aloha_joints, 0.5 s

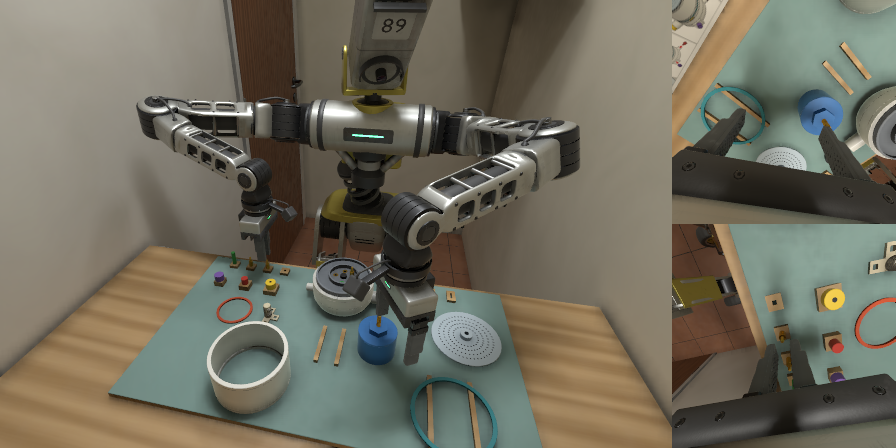R joints 108 66 -124 142 -99 74 -14, 274 -226 67, 1 0 -100, 100 -1 1, 17. L joints 104 21 -109 75 -74 81 -10, 523 101 142, 0 0 -100, -87 -48 0, 92. Torso joints 393. Base. Camera 915 73 583, -83 -15 -53, -19 98 1
[1.818, 0.359, -1.895, 1.308, -1.284, 1.413, -0.176, 0.84, 1.892, 1.152, -2.162, 2.478, -1.732, 1.284, -0.247, 0.15, 0.393, 0.000, 0.000, 0.000]

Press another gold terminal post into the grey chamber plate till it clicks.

[1.818, 0.359, -1.895, 1.308, -1.284, 1.413, -0.177, 0.84, 1.833, 1.136, -2.187, 2.463, -1.808, 1.247, -0.225, 0.15, 0.393, 0.000, 0.000, 0.000]
